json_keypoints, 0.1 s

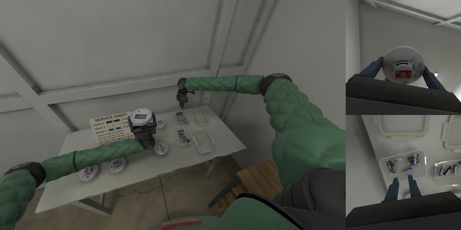R 856 -321 151, 3 0 -100, -100 -6 -3, 26. L 568 -2 379, 0 0 100, 0 100 0, 99. Base. Head -17 42. Camera 145 -27 757, 70 -22 -68, -29 -96 0
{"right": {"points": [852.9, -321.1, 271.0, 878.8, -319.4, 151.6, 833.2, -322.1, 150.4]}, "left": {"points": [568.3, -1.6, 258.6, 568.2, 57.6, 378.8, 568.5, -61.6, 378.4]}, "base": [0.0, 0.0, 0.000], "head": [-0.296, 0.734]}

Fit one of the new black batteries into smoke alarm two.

{"right": {"points": [859.3, -319.4, 236.2, 895.4, -316.3, 119.9, 854.1, -318.3, 114.5]}, "left": {"points": [568.0, -2.0, 259.0, 567.9, 52.3, 379.1, 568.2, -57.0, 378.8]}, "base": [0.0, 0.1, 0.000], "head": [-0.294, 0.733]}
